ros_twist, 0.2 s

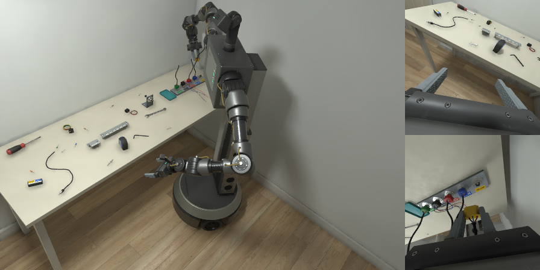R 74 -691 183, -21 41 -89, -90 -43 2, 31. L 467 370 121, 68 -47 -55, -55 -83 3, 110. Base. Camera 538 1486 1404, -20 -71 -67, -98 16 12

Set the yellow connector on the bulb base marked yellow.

right_twist: {linear: {x: -0.101, y: 0.016, z: -0.152}, angular: {x: 0.44, y: 0.25, z: 0.49}}
right_gripper: {position: 0.022}
left_twist: {linear: {x: 0.000, y: 0.000, z: 0.000}, angular: {x: 0.00, y: 0.00, z: 0.00}}
left_gripper: {position: 0.110}
cmd_vel: {linear: {x: 0.000, y: 0.000}, angular: {z: 0.00}}
